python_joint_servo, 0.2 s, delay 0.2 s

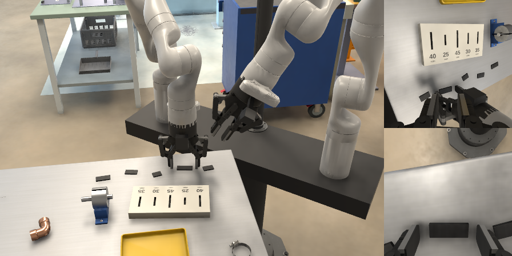R joints 21 37 -33 95 23 55 148, 413 -16 24, 0 0 -100, -50 87 0, 64. L joints -9 5 -24 110 -26 46 150, 443 120 195, 25 -43 -87, 43 -75 50, 22. Camera 1167 498 721, -71 -46 -54, -53 85 -2
right.servo_j([0.360, 0.652, -0.572, 1.657, 0.409, 0.958, 2.588])
right.gripper.move(0.064)
left.servo_j([-0.150, 0.094, -0.425, 1.917, -0.450, 0.809, 2.616])
left.gripper.move(0.022)

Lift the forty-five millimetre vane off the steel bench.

right.servo_j([0.362, 0.654, -0.572, 1.655, 0.410, 0.958, 2.586])
right.gripper.move(0.031)
